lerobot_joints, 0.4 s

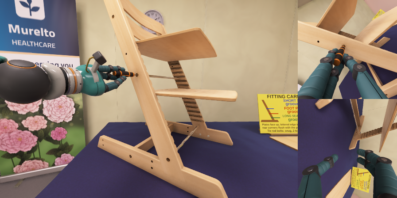R joints 0 91 -13 119 35 -17 51, 485 -388 222, 83 25 -49, 47 15 87, 46, tips 0 -32 145, 12 31 147, -12 32 146. L joints 73 70 -76 117 149 39 -23, 598 135 376, 89 -46 5, -26 -59 -76, 0, tips 0 -5 150, 12 -32 158, -12 -8 155. Torso joints 484. Base. Head 5 7. Camera 200 9 362, 99 9 -13, 9 -100 0
{"right_j1.pos": 0.4, "right_j2.pos": 91.5, "right_j3.pos": -13.2, "right_j4.pos": 119.1, "right_j5.pos": 34.7, "right_j6.pos": -16.6, "right_j7.pos": 51.3, "right_grip.pos": 37, "right_thumb_x.pos": 0.0, "right_thumb_y.pos": -31.9, "right_thumb_z.pos": 145.4, "right_index_x.pos": 11.5, "right_index_y.pos": 31.3, "right_index_z.pos": 146.7, "right_middle_x.pos": -11.5, "right_middle_y.pos": 31.6, "right_middle_z.pos": 146.3, "left_j1.pos": 73.1, "left_j2.pos": 70.5, "left_j3.pos": -76.0, "left_j4.pos": 116.9, "left_j5.pos": 149.1, "left_j6.pos": 39.2, "left_j7.pos": -23.3, "left_grip.pos": 0, "left_thumb_x.pos": 0.0, "left_thumb_y.pos": -5.3, "left_thumb_z.pos": 150.1, "left_index_x.pos": 11.5, "left_index_y.pos": -31.8, "left_index_z.pos": 157.8, "left_middle_x.pos": -11.5, "left_middle_y.pos": -8.1, "left_middle_z.pos": 155.4, "t1.pos": 483.6, "forward.pos": 0.0, "left.pos": 0.0, "turn_left.pos": 0.0, "pan.pos": 5.4, "tilt.pos": 7.3}

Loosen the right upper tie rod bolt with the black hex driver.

{"right_j1.pos": 0.8, "right_j2.pos": 91.4, "right_j3.pos": -13.8, "right_j4.pos": 118.9, "right_j5.pos": 34.9, "right_j6.pos": -16.5, "right_j7.pos": 51.2, "right_grip.pos": 37, "right_thumb_x.pos": 0.0, "right_thumb_y.pos": -31.6, "right_thumb_z.pos": 145.5, "right_index_x.pos": 11.5, "right_index_y.pos": 31.1, "right_index_z.pos": 146.7, "right_middle_x.pos": -11.5, "right_middle_y.pos": 31.3, "right_middle_z.pos": 146.2, "left_j1.pos": 71.8, "left_j2.pos": 69.4, "left_j3.pos": -73.3, "left_j4.pos": 116.6, "left_j5.pos": 151.8, "left_j6.pos": 38.5, "left_j7.pos": -17.1, "left_grip.pos": 0, "left_thumb_x.pos": 0.0, "left_thumb_y.pos": -46.3, "left_thumb_z.pos": 115.1, "left_index_x.pos": 11.5, "left_index_y.pos": 29.2, "left_index_z.pos": 136.8, "left_middle_x.pos": -11.5, "left_middle_y.pos": 4.5, "left_middle_z.pos": 151.6, "t1.pos": 483.8, "forward.pos": -0.2, "left.pos": 0.1, "turn_left.pos": 0.0, "pan.pos": 5.3, "tilt.pos": 7.3}
